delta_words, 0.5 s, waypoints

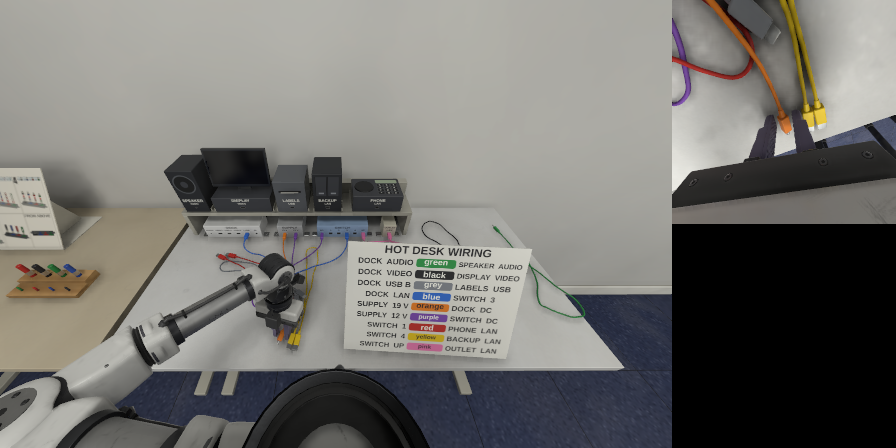R -150 642 248, -6 97 -23, 96 0 -26, 23. Base. Head 0 43. Camera 656, 0 68 73, 100 0 0

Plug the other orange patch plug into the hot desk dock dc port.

R down 1 near 1 tipaway 0 close 23 B500500500
